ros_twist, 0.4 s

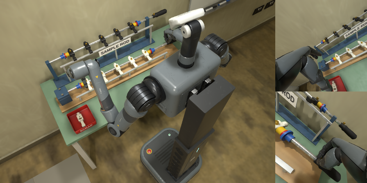R 540 -403 112, 0 0 -100, 100 -6 0, 2, tips 17 37 123, 24 54 124, 6 58 124, -14 43 56. L 467 338 372, 0 0 -100, -100 0 0, 96, tips 17 13 122, 29 -106 123, 6 -107 125, -18 -107 121. Base. Camera -323 515 1390, 44 -30 -85, -63 -78 -4

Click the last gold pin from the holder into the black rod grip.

right_twist: {linear: {x: 0.003, y: 0.001, z: 0.010}, angular: {x: 0.00, y: -0.02, z: 0.00}}
right_gripper: {position: 0.000}
right_thumb: {thumb_x: 0.000, thumb_y: 0.000, thumb_z: 0.000}
right_index: {index_x: 0.000, index_y: 0.000, index_z: 0.000}
right_middle: {middle_x: 0.000, middle_y: 0.000, middle_z: 0.000}
right_ring: {ring_x: 0.000, ring_y: 0.000, ring_z: 0.000}
left_twist: {linear: {x: 0.000, y: 0.000, z: 0.000}, angular: {x: 0.00, y: 0.00, z: 0.00}}
left_gripper: {position: 0.096}
left_thumb: {thumb_x: 0.000, thumb_y: 0.000, thumb_z: 0.000}
left_index: {index_x: 0.000, index_y: 0.000, index_z: 0.000}
left_middle: {middle_x: 0.000, middle_y: 0.000, middle_z: 0.000}
left_ring: {ring_x: 0.000, ring_y: 0.000, ring_z: 0.000}
cmd_vel: {linear: {x: 0.000, y: 0.000}, angular: {z: 0.000}}
